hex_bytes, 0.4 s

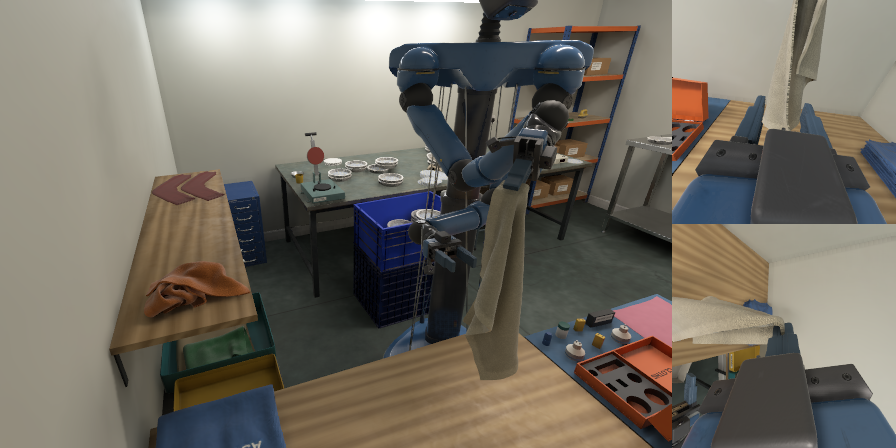R 338 252 674, -57 45 -69, -29 -89 -35, 3. L 319 516 818, 28 -7 -96, -96 0 -28, 52. Base. Camera 1676, -1 44 90, 100 2 0

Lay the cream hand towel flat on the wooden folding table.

800800800800800800FED7BC81B8468007CC7FB727800800800
